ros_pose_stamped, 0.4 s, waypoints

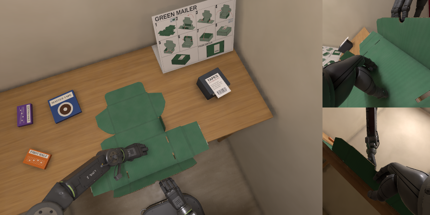R 333 -27 828, 69 18 -70, 67 18 72, 30, tips 13 18 105, 18 60 105, 3 60 105, -10 61 102, -24 63 92. L 495 42 814, 0 1 -100, -4 100 1, 64, tips 12 -3 105, 17 -79 105, 3 -80 104, -11 -81 102, -23 -81 90. Base. Camera 354 -27 1788, 32 -11 -94, -35 -94 0
right_pose: {position: {x: 0.3327, y: -0.0273, z: 0.8283}, orientation: {x: 0.563, y: 0.729, z: 0.307, w: 0.239}}
right_gripper: {position: 0.0297}
right_thumb: {thumb_x: 0.0128, thumb_y: 0.0180, thumb_z: 0.1046}
right_index: {index_x: 0.0175, index_y: 0.0604, index_z: 0.1049}
right_middle: {middle_x: 0.0034, middle_y: 0.0601, middle_z: 0.1052}
right_ring: {ring_x: -0.0104, ring_y: 0.0612, ring_z: 0.1022}
right_little: {little_x: -0.0236, little_y: 0.0631, little_z: 0.0921}
left_pose: {position: {x: 0.4951, y: 0.0421, z: 0.8145}, orientation: {x: -0.022, y: 1.000, z: 0.003, w: 0.002}}
left_gripper: {position: 0.0642}
left_thumb: {thumb_x: 0.0120, thumb_y: -0.0027, thumb_z: 0.1054}
left_index: {index_x: 0.0175, index_y: -0.0786, index_z: 0.1054}
left_middle: {middle_x: 0.0027, middle_y: -0.0803, middle_z: 0.1044}
left_ring: {ring_x: -0.0109, ring_y: -0.0809, ring_z: 0.1022}
left_little: {little_x: -0.0230, little_y: -0.0807, little_z: 0.0895}
base: {forward: 0.0000, left: 0.0000, turn_left: 0.000}

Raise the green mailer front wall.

right_pose: {position: {x: 0.3952, y: -0.0254, z: 0.8514}, orientation: {x: 0.587, y: 0.772, z: 0.195, w: 0.147}}
right_gripper: {position: 0.0314}
right_thumb: {thumb_x: 0.0128, thumb_y: 0.0179, thumb_z: 0.1046}
right_middle: {middle_x: 0.0032, middle_y: 0.0648, middle_z: 0.1059}
right_ring: {ring_x: -0.0105, ring_y: 0.0621, ring_z: 0.1023}
right_little: {little_x: -0.0235, little_y: 0.0630, little_z: 0.0921}
left_pose: {position: {x: 0.4935, y: 0.0433, z: 0.8054}, orientation: {x: -0.020, y: 1.000, z: 0.007, w: 0.000}}
left_gripper: {position: 0.0626}
left_thumb: {thumb_x: 0.0131, thumb_y: -0.0025, thumb_z: 0.1052}
left_index: {index_x: 0.0175, index_y: -0.0772, index_z: 0.1063}
left_middle: {middle_x: 0.0037, middle_y: -0.0793, middle_z: 0.1053}
left_ring: {ring_x: -0.0109, ring_y: -0.0808, ring_z: 0.1022}
left_little: {little_x: -0.0232, little_y: -0.0816, little_z: 0.0891}
base: {forward: 0.0001, left: 0.0001, turn_left: 0.000}
